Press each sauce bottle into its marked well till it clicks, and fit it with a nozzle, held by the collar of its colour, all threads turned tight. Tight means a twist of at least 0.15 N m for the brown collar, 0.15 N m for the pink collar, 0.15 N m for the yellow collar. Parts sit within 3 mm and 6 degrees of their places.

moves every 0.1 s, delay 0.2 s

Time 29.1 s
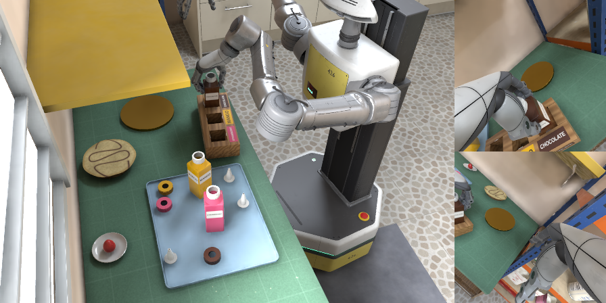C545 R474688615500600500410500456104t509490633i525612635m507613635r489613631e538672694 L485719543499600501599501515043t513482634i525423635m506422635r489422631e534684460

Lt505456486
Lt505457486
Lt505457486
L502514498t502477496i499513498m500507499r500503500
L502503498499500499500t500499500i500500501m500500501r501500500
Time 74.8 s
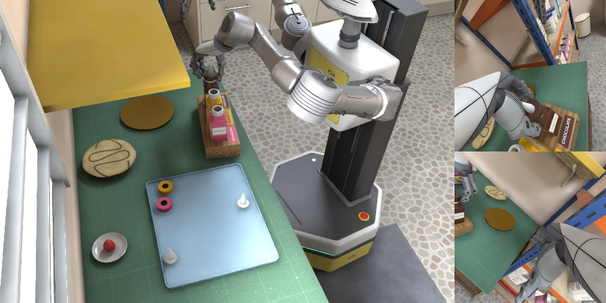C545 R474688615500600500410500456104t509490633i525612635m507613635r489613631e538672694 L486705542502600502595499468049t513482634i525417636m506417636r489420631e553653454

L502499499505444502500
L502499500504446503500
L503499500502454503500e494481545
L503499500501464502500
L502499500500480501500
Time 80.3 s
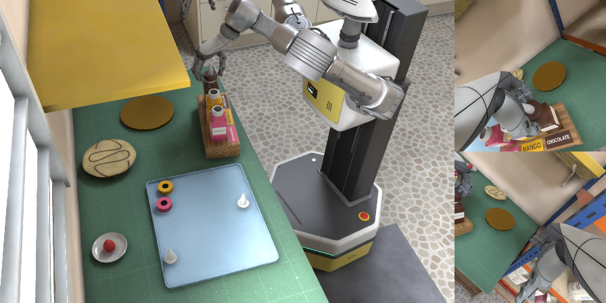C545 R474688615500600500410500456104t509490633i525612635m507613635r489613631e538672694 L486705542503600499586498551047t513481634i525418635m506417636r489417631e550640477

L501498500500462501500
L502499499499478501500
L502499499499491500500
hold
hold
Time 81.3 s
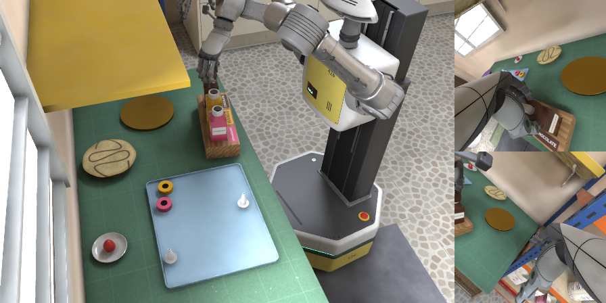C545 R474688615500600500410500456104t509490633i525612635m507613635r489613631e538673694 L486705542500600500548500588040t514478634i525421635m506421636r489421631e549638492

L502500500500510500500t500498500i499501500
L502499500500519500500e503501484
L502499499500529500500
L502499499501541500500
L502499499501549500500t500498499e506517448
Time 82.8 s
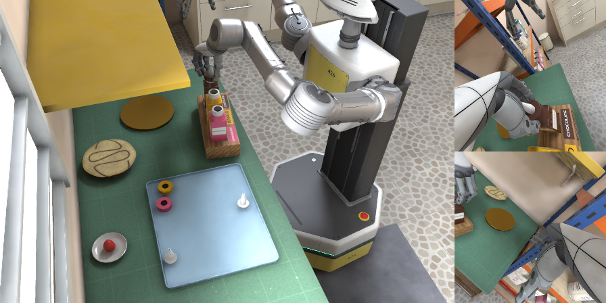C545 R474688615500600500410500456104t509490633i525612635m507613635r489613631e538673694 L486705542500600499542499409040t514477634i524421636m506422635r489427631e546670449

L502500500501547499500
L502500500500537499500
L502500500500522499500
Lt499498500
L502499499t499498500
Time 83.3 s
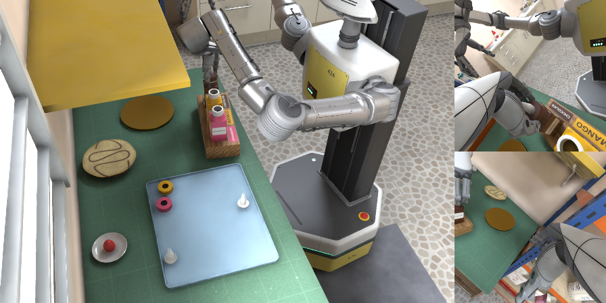C545 R474688615500600500410500456104t509490633i525612635m507613635r489613631e538673694 L486706542500600501471500404040t514478634i524421636m506422635r489427631e534682461

Lt499498500
Lt499498500
L501499500500499500500t500499500i500501500
L501499499500498500500t500500499i500499500
L502499499500494500500t500501500m500499500r500499500
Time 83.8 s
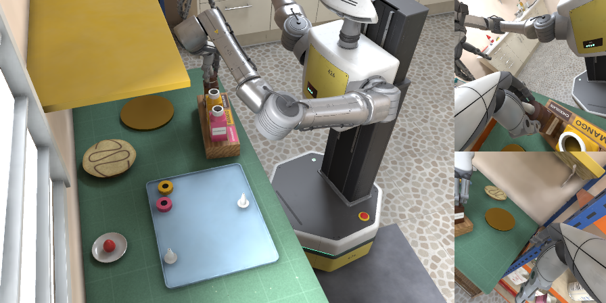C545 R474688615500600500410500456104t509490633i525612635m507613635r489613631e538673694 L486706542500600500470500405040t514478634i524421636m506422635r489427631e534682461

L502499499500490500500i500499500e506495492
L502499500500478500500t500501500i500499500m500498500r500498500
L502499500500462500500t500502500i500498500m500498500r500498500
L502499500500451500500i500496500m500498500r500496500e529473473
L502498499500449501500i500497500m500498500r500494500
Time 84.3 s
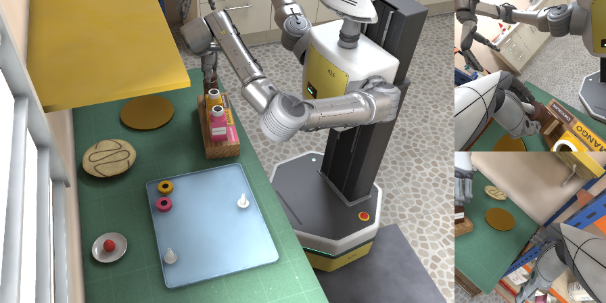C545 R474688615500600500410500456104t509490633i525612635m507613635r489613631e538673694 L486706542501600499503499400044t514480634i525420636m506420635r489425631e540677454

L502498500500449501500i500499500r500493500
L501499500500448501500
L501499500501448501500r500497500
L501499500500449501500
L501499500500449501500e503465531
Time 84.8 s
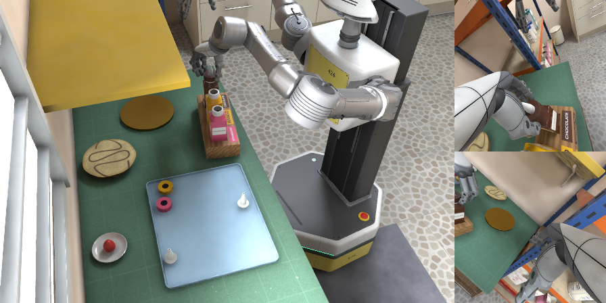C545 R474688615500600500410500456104t509490633i525612635m507613635r489613631e539672694 L486705542501600500582499443047t513481634i525417636m506418635r489417631e553657451

L501499501499448501500
L501499500499448501500
L502499500499448501500e494473552
L502499500499448501500
L502499500498448500500
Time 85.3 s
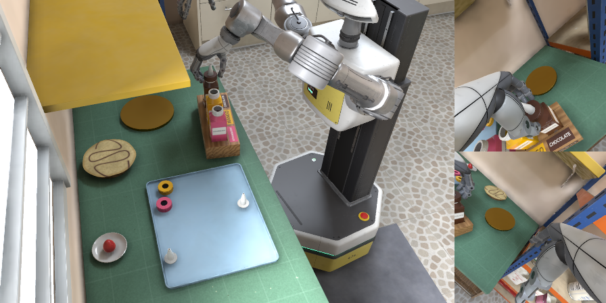C545 R474688615500600500410500456104t509490633i525612635m507613635r489613631e538672694 L486706542501600501595499532047t513481634i525417636m506418635r489417631e553641470

L501499500498453500500
L501499500498461500500e493494546
L501499500499474500500
hold
hold
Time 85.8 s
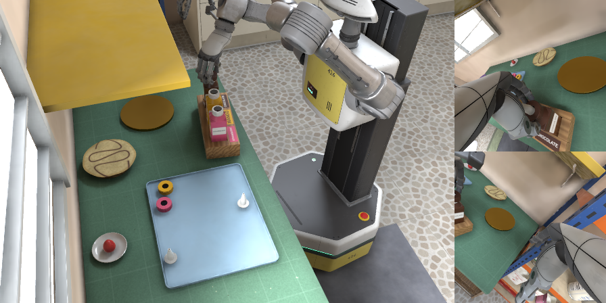C545 R474688615500600500410500456104t509490633i525612635m507613635r489613631e538673693 L486705542500600501548499588047t513481634i525417636m506418635r489417631e550636493

hold
hold
L502499500500501500500t500498500i500503499m500502500r500502500
L502499500500502500500t501495500i500506499m500505500r500505500
L502499499500503500500i500505500r500505500
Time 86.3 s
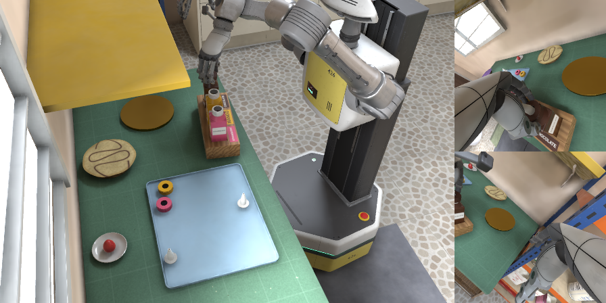C545 R474688615500600500410500456104t509490633i525612635m507613635r489613631e538672694 L486705542500600500547500588046t513481634i524418636m506418635r489417631e550636494

L502499499500504500500t501496500i500504500m500505500r500505500
L502500500500506500500t500501500i500498500m500505500r500505500
L501500500500510500500t500498500i500501500m501500500r500504500
L501499500500519500500
L502499499500529500500
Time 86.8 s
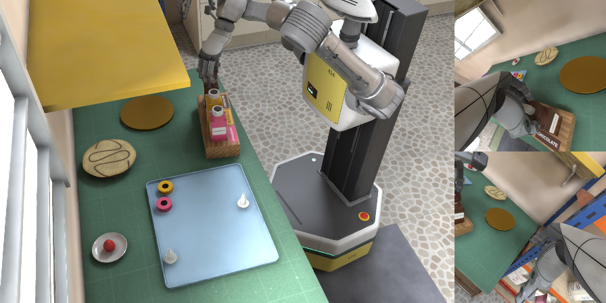C545 R474688615500600500410500456104t509490633i525612635m507613635r489613631e538672694 L486705542501600500555500583040t514479634i525421635m506423636r489426631e550636491

L502499499501541500500i500501500e506509457
L502499499501549500500
L502499499501553500500
L501500499502554500500e505530445
L501500499502555500500m499501500
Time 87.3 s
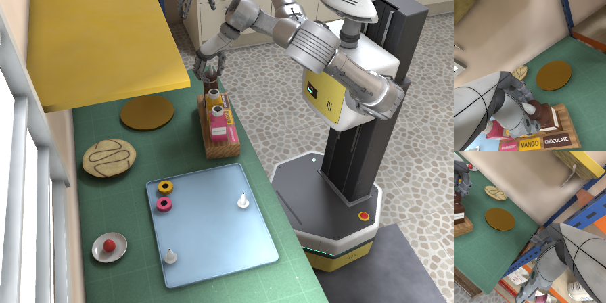C545 R474688615500600500410500456104t509490633i525612635m507613635r489613631e538673694 L486705542501600499597499524040t514478634i525421636m507422635r489426631e553642469

L501499500501555500500
L501499500501554500500
L501499500502554500500
L502500500502554500500
L502500500502555499500
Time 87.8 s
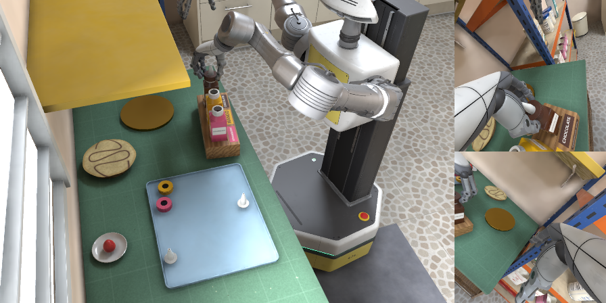C545 R474688615500600500410500456104t509490633i525612635m507613635r489613631e538673694 L486705542500600499573499432040t514478634i525421636m506422636r489426631e552660450

L502500499501555499500e469540513
L501500500501553499500
L501500500501546499500
L502500500500537499500t501497500i500503500m501502500r500501500
L502499500500522499500r500502500
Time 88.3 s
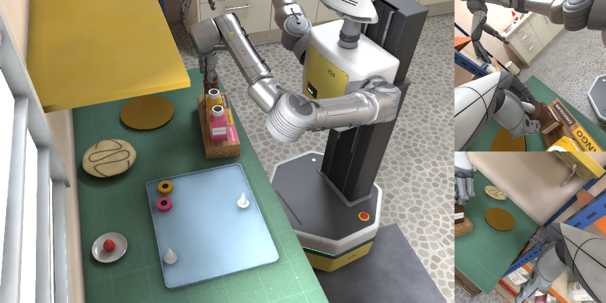C545 R474688615500600500410500456104t509490633i525612635m507613635r489613631e539672694 L486706542499600500489500401040t514478634i525421636m506422636r489426631e538679456

hold
hold
hold
hold
L502500499500499500500t500499500i500501500m500501500
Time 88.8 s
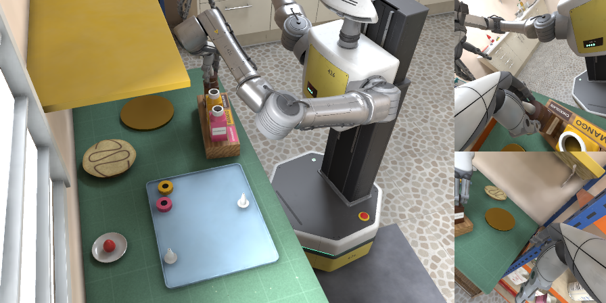C545 R474688615500600500410500456104t509490633i525612635m507613635r489613631e538672694 L486706542500600500470500405039t514478634i525422636m507422636r489428631e534681461

L502500499500497500500t500499500i500499500m500499500
L502500499500493500500t500501500r500499500e504495495
L502500499500486500500i500499500m500499500
L502499500500471500500t500501500i500499500m500499500r500498500
L502499500500457500500t500502500i500498500m500498500r500498500
L502498500500450501500t499504500i500496500m500496500r500496500e531467477
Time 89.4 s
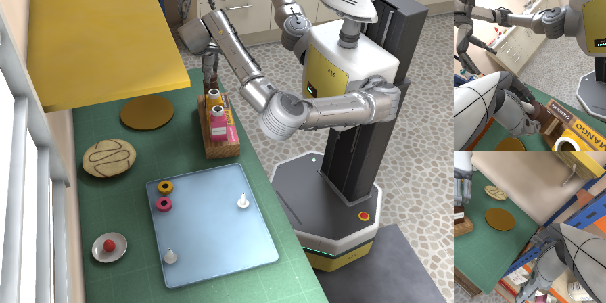C545 R474688615500600500410500456104t509490633i525612635m507613635r489613631e539672694 L486706542501600500493500400042t514479634i525421636m507421636r489427631e538678456

L502498500500449501500t500503500r500494500
L502498500500449501500t500501500r500492500
L501498500500448501500
L501498500500448501500i500500499m500500499
L501499500500449501500
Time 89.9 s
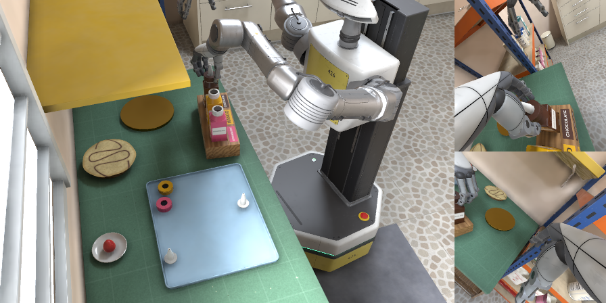C545 R474688615500600500410500456104t509490633i525612635m507613635r489613631e538673694 L486706542502600499575498434048t513482634i525417636m507417636r489418631e553658450

L501499500500449501500
L501499500500448501500e498467543
L502498500499448501500
L502498501498448501500i500501500
L501499500498448500500e492480560
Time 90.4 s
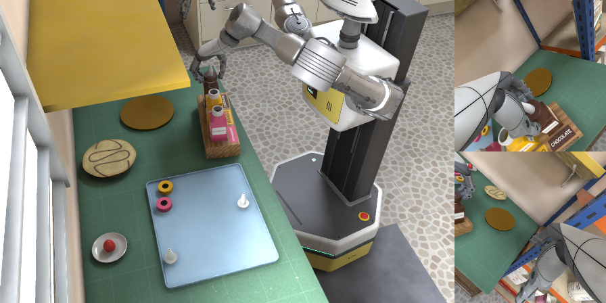C545 R474688615500600500410500456104t509490633i525612635m507613635r489613631e538672694 L486706542501600501598498521048t513482634i525417635m507417635r489417631e554641468

L501499500498449500500
L501499500498456500500
L501499500499466500500
L501499500499480500500
hold
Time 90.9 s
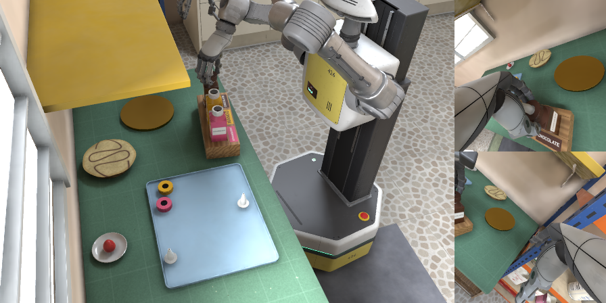C545 R474688615500600500410500456104t509490633i525612635m507613635r489613631e538673693 L486706542501600501552499586048t513482634i525418635m507417635r489417631e551635493

hold
hold
L502499500500501501500t501497499i500501500m500501500r500502500
L502499500500502501500t501494499i500504500m500504500r500505500
L502499500500503500500t501495500r500505500
L501499500500504500500i500504500m500504500r500505500
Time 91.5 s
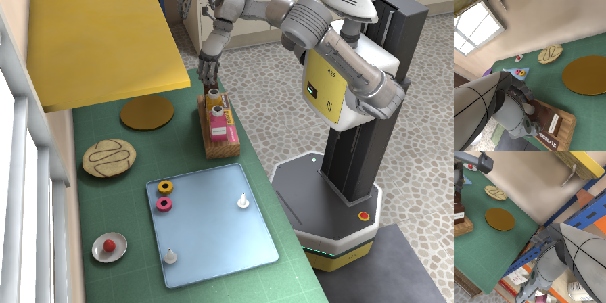C545 R474688615500600500410500456104t509490633i525612635m507613635r489613631e538673694 L486706542500600500546500589045t514480634i525418635m507418635r489418631e551635495

L501499499500506500500t500502500i500499500m500504500r500505500
L502499499500510500500m500505500r500505500
L502499500500519500500t500497499i500501500m500499500r500502500
L502499500500529500500e505503472
L502499499501539500500t500496500m500498500
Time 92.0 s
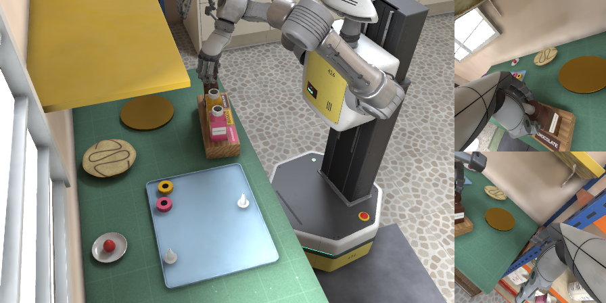C545 R474688615500600500410500456104t509490633i525612635m507613635r489613631e538673694 L486706542501600500558500582041t514479634i525420635m507423635r489427631e552635490

L502499499501545500500
L502499499501548500500e505519448
L501499499501549500500
L501499500501549500500m500501500
L501500499502548500500i500502500e502530459
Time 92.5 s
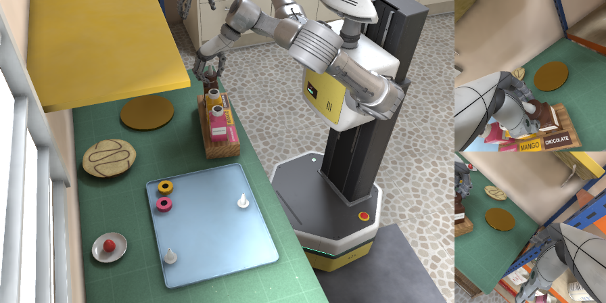C545 R474688615500600500410500456104t509490633i525612635m507613635r489613631e538672694 L486706542501600499598499520040t514476634i525420635m507421635r489426631e554642466

L501500500502548500500
L501499500501548500500
L501499500501549500500
L501500499501548500500
L502500499502541499500
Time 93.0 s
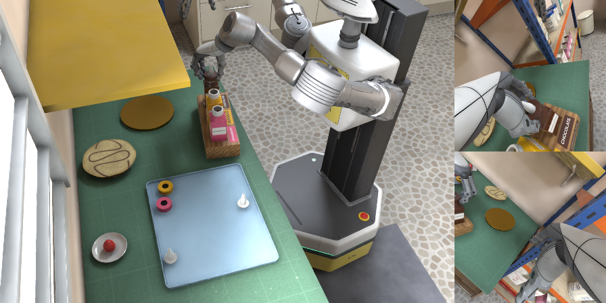C545 R474688615500600500410500456104t509490633i525612635m507613635r489613631e539672694 L486706542500600499578499437039t514477634i525421636m506421635r489426631e553658450

L502500500501532499500
L502499500501519499500
hold
hold
L501499500500500500500
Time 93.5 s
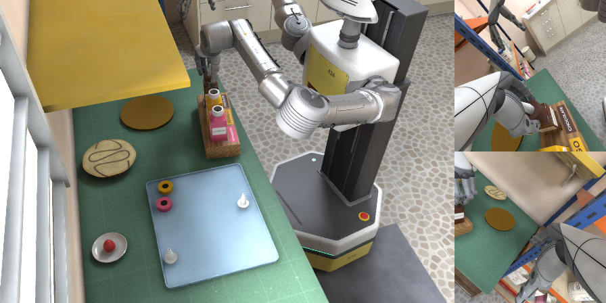C545 R474688615500600500410500456104t509490633i525612635m507613635r489613631e539672694 L486706542500600500532500405040t514477634i525421636m506421636r489426631e546670449

Lt500496499i499502499m500502499
L501499499500501500500t500490498i499505499m500504499
L501499499500503500500t501484497i499508499m500505499
L501499499500505500500t501483496i499509498m500506498
L501499499500506500500t501483496m500507498
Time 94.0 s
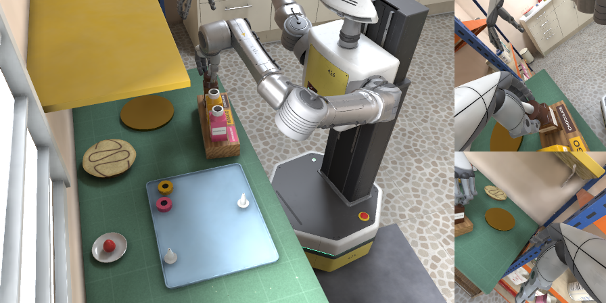C545 R474688615500600500410500456104t509490633i525612635m507613635r489613631e538672694 L486706542500600500530500405038t514476634i525422635m506421635r489426631e545671450

L501499499500508500500t501484496i499510498r500501500
L501499499500508500500t501484496
L501499500500508500500t500484496i500510498
L501499500500507500500t500484496e495503505
L501499500500505500500t500484496
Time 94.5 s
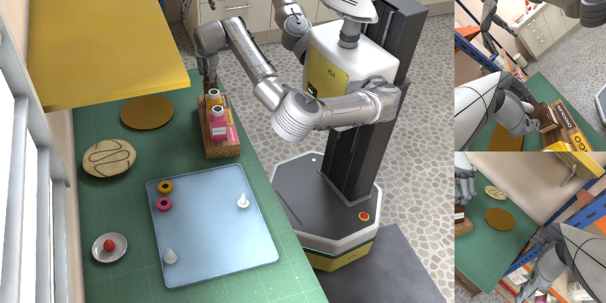C545 R474688615500600500410500456104t509490633i525612635m507613635r489613631e538672694 L486706542501600500518500402037t514475634i525422635m506421635r489427631e543674451

L501499500500503500500t500484496
L501499500500502500500t500484496
L501499500500500500500t500484496
Lt500484496
Lt500484496
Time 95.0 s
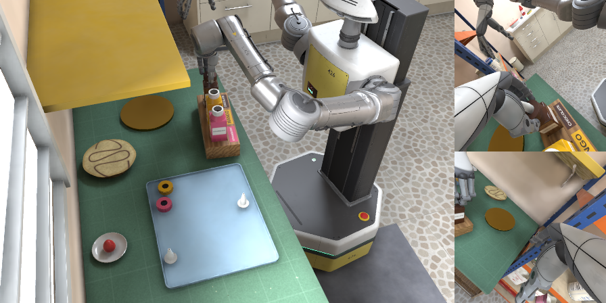C545 R474688615500600500410500456104t509490633i525612635m507613635r489613631e539672694 L486706542501600500513500401037t514475634i525422635m506421635r489427631e542674452

Lt500484496
Lt500484496
Lt500484496
L502499499500504501500t500484496
L502499499500509501500t500484496
L502499500500508501500t500484496
Lt499484496
L501499500500502500500t499484496
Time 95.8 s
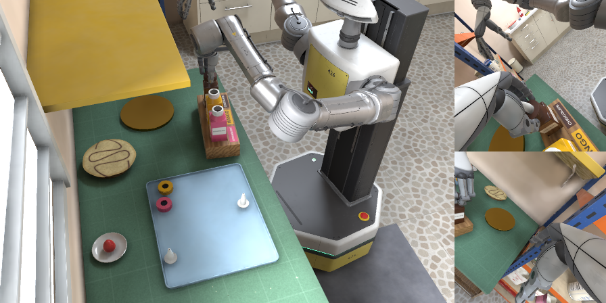C545 R474688615500600500410500456104t509490633i525612635m507613635r489613631e539672694 L486706542500600500507500400037t514475634i525422635m506421635r489427631e541675453

Lt499484496
Lt499484496
Lt499486497i499509499m501506499
L502499500500500500500t500494499i499504499m500503499
L502499500500499500500t500501500i500499500m500499500
L501499499500495500500r500499500
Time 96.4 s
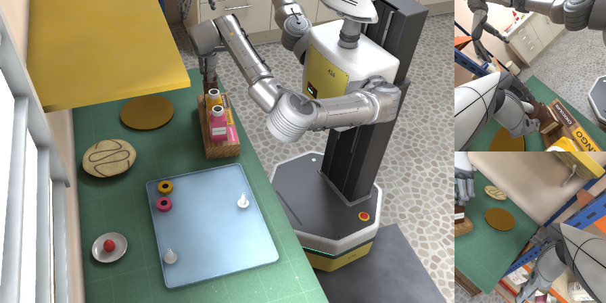C545 R474688615500600500410500456104t509490633i525612635m507613635r489613631e539672694 L486706542500600500505500400037t514475634i525422635m506421635r489427631e541675453

L501499499500490500500m500499500
L501499500500477501500t500500499i500499500m500499500r500498500
L501499501500463501500t500501500i500498500m500498500r500497500e522469491
L502499502500455500500t499506500i500494500m500495500r500493500
L502499502500453500500t498510500i500491500m500492500r500487500
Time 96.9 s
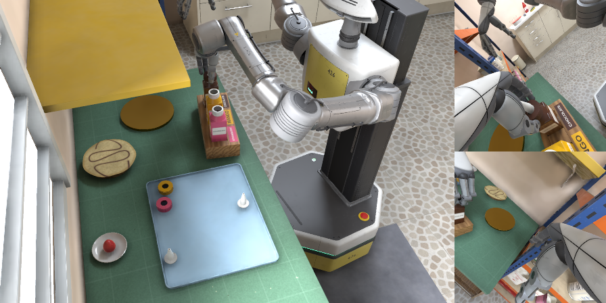C545 R474688615500600500410500456104t509490633i525612635m507613635r489613631e539672694 L486706542500600500530500405041t514477633i525420635m506420635r489426631e547668449

L502499502500453501500t498511500i500489500m500490500r500485500
L501499502500453501500t498511500i500489500m500489500r500485500
L501499502500452501500i500494500
L501499502500453501500
L500498502500459501500e498475535
